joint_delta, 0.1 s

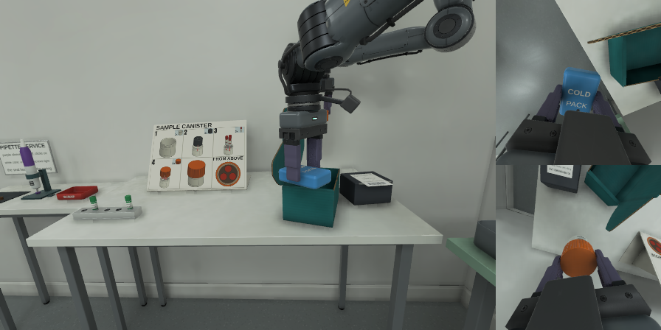R joints -12 -4 5 108 -29 -96 -132, 357 -227 284, 1 0 -100, 43 90 0, 62. L joints -35 15 -8 109 -23 -71 29, 190 226 189, 0 0 -100, -14 -99 0, 59. Torso joints 763. Base. Camera -29 652 330, 64 -73 -25, -76 -65 -6

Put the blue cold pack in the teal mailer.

R460544427490574554663494 L519583358513559506477494 B500500500
